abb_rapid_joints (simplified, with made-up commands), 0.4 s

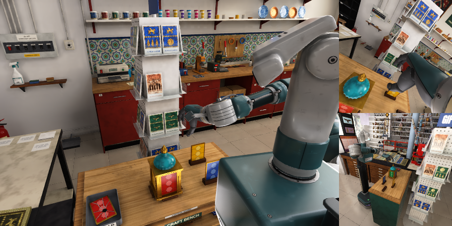R joints 115 26 -99 128 43 -77 104, 488 93 1116, 41 22 -88, 87 18 45, 60, tips 15 9 124, 24 85 125, 6 84 125, -10 40 66, -22 39 60. Torso joints 670. Base. Camera -198 266 1482, 91 -15 -40, -17 -99 -2
MoveAbsJ [114.5,25.7,-98.7,128.4,42.7,-76.8,104.2], v10, fine, tool0;
g_MoveTo 60.2;
Set_thumb [14.8,9.3,124.4];
Set_index [23.5,84.5,125.3];
Set_middle [6.2,84.5,124.9];
Set_ring [-9.7,40.1,65.8];
Set_little [-21.5,39.2,59.6];
Set_torso [669.7];
Set_base [0.0,0.0,0.0];

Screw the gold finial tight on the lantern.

MoveAbsJ [114.0,32.6,-100.0,132.5,35.5,-71.5,100.2], v80, fine, tool0;
Set_thumb [14.5,8.7,124.4];
Set_index [23.4,84.3,125.0];
Set_middle [6.2,84.6,124.9];
Set_ring [-9.7,40.3,65.3];
Set_little [-21.3,39.2,59.7];
Set_base [-0.1,0.0,0.0];
